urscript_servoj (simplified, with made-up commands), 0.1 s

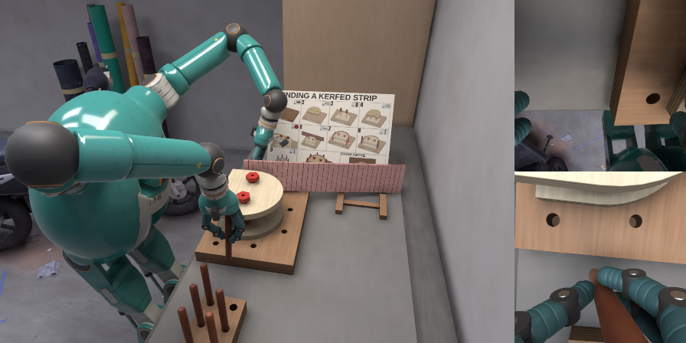R joints 139 71 -121 125 113 -52 55, 403 -152 140, 3 16 -99, 98 16 5, 4, tips 0 -12 145, 12 6 146, -12 12 147. L joints 129 77 -123 116 126 -66 135, 360 234 99, -33 -14 -93, 5 -99 13, 110, tips 0 64 146, 12 -63 147, -12 -63 147. Torso joints 442. Base. Camera 675 -774 739, -24 81 -53, 97 25 -6
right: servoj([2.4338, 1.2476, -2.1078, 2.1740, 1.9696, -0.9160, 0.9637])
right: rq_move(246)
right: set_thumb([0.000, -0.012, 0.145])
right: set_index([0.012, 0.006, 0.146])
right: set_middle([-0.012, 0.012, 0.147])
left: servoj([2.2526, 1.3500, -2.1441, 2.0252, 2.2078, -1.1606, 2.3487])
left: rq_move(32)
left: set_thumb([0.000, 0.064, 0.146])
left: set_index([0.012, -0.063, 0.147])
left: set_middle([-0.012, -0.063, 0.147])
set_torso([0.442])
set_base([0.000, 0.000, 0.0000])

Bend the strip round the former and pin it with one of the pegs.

right: servoj([2.3490, 1.3117, -2.0606, 2.0557, 2.0290, -0.9592, 0.5469])
right: rq_move(255)
right: set_thumb([0.000, -0.006, 0.142])
right: set_middle([-0.012, 0.001, 0.143])
left: servoj([2.2707, 1.3133, -2.1427, 2.0075, 2.2064, -1.2046, 2.3623])
left: set_thumb([0.000, 0.064, 0.145])
set_base([0.000, 0.000, -0.0001])
